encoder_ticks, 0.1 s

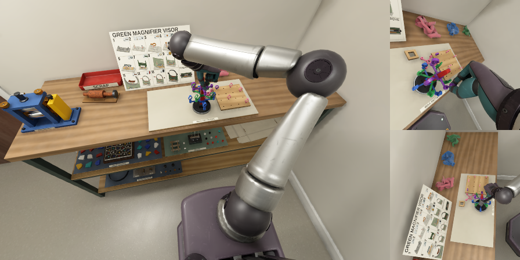R joints 35 43 80 89 -77 97 101, 551 23 190, -9 -5 -99, 56 -83 -1, 0, tips 15 38 125, 17 50 125, 6 46 63, -10 43 56, -22 42 51. Torso joints 627. Base. Camera 14 144 642, 57 -8 -82, -13 -99 0
2446,2539,2958,3065,1172,3154,3197,0,15,38,125,17,50,125,6,46,63,-10,43,56,-22,42,51,627,0,0,2048

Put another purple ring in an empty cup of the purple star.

2447,2541,2956,3069,1171,3148,3201,0,18,50,121,18,42,122,6,45,63,-11,42,56,-22,42,51,627,0,0,2048
